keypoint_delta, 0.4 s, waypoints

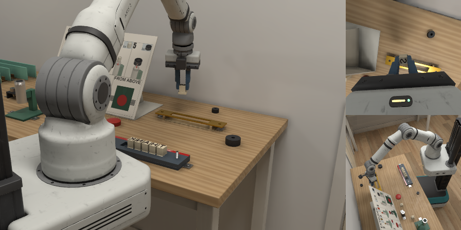R 41 402 1376, 2 99 15, 98 0 -18, 21. Base. Camera 513, 1 35 94, 100 -2 0

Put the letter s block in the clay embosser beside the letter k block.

R461500396544500495492500481 B499500501
